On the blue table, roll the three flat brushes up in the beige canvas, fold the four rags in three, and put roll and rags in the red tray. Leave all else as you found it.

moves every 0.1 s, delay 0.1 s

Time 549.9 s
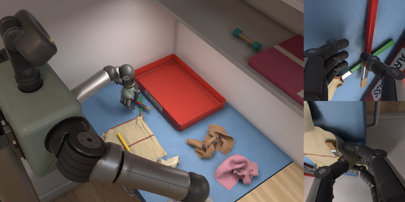C547 R475825467488581557415521452000t500496642i523492643m500509650r477493643e534729379 L480824556509599511566486574021t500520644i523481646m500482646r477482646e407769497

L497501497
L497501497
L498500497
L498500497
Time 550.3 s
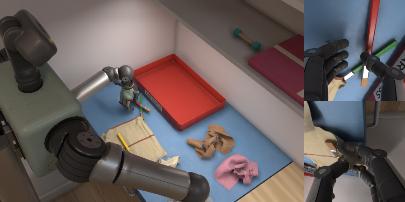C547 R475825467488581557415521452000t500496642i523492643m500509650r477493643e534729379 L479824555509599511566486574021t500520644i523481646m500482646r477482646e406769496

L497500497
L498500498
hold
hold
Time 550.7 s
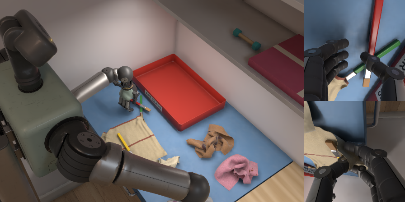C547 R475825466488581557415521452000t500496642i523492643m500509650r477493643e534729379 L479825554509599511566486574021t500520644i523481646m500482646r477482646e405769495

L500497500t500502500i500499500m500498500r500498500
L500494501
L501493502499500500500i500499500r500499500
L502494504498499500500
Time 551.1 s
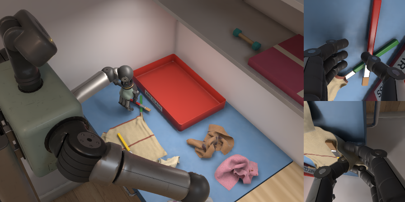C547 R475825467488581557415521452000t500496642i523492643m500509650r477493643e534729379 L479823555509599510566486574024t500522644i523481646m500480646r477480647e407769495

L504496509495499501500
L505498513493499501500
L506499514492499501500
L505499513492499502500
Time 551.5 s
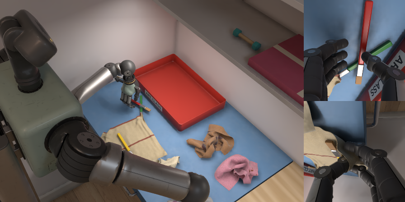C547 R475825467488581557415521452000t500496642i523492643m500509650r477493643e534729379 L481823560508600501565494576025t500522644i523480646m500480646r477480647e415765499

L504499508494499501500
L501501503496500500500
L499503500
L499504500500500500500
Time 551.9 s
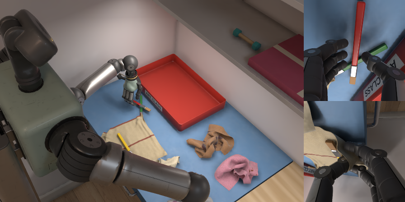C547 R475825467488581557415521452000t500496642i523492643m500509650r477493643e534729379 L482823562507600494564500577025t500522644i523480646m500480646r477480647e420762503

L498506500
L499507500
L499506499
L499504499
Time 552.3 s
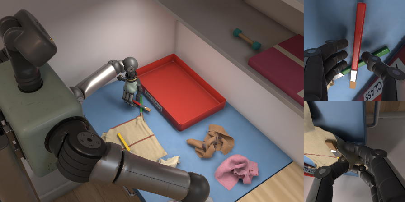C547 R475825467488581557415521452000t500496642i523492643m500509650r477493643e534729379 L482826562507600494564500577025t500522644i523480646m500480646r477480647e418762504

L499502499
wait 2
Li500501500m500501500r500502500
Lt500496500i500505500m500504500r500505500
hold
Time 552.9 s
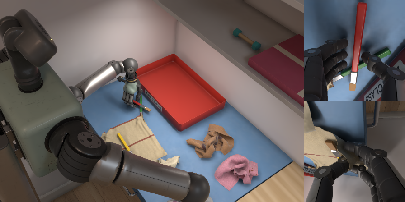C547 R475825467488581557415521452000t500496642i523492643m500509650r477493643e534729379 L482827562507600494564500577024t500522644i523481646m500480646r477481647e418763505

Li500505500m500504500r500505500
Lt500496501i500505500m500505500r500505500
Li500505500r500505500
Lt500496500i500505500m500505500r500505500
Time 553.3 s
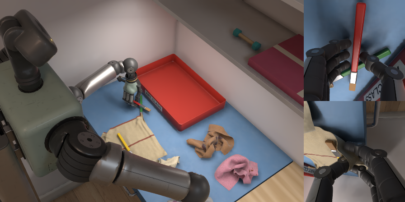C547 R475825467488581557415521452000t500496642i523492643m500509650r477493643e534729379 L482827562507600494564500577014t500518645i523487647m500486646r477487647e418763505

Li500505500m500505500r500505500
Lt500500499i500500499m500505500r500500499
Lt500498499i500501499m500501500r500502499
Lt500494498i500503499r500503499
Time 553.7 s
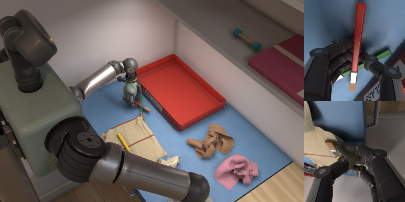C547 R475825467488581557415521452000t500496642i523492643m500509650r477493643e534729379 L482827562507600494564500577010t500518645i523489646m500490647r477489647e418763504

Lt500491497i500504499m500502499r500504499
Lt500490496i500505498m500504498r500505498
hold
Lt500491497i500505498
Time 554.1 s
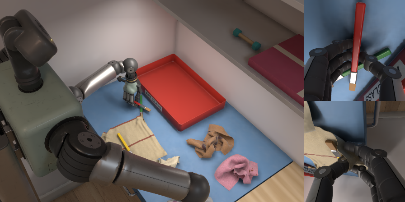C547 R475825467488581557415521452000t500496642i523492643m500509650r477493643e534729379 L482827562507600494564500577009t500516645i523490646m500489647r477490647e418763505

hold
hold
hold
Le500500499
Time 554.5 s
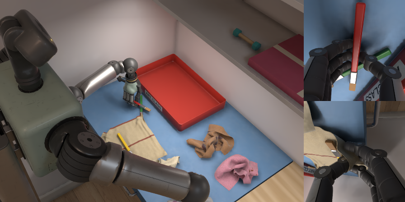C547 R475825467488581557415521452000t500496642i523492643m500509650r477493643e534729379 L482827562507600494564500577009t500516645i523490646m500489646r477490647e418763505

hold
L500498499e501501497
L499496499
L499493499
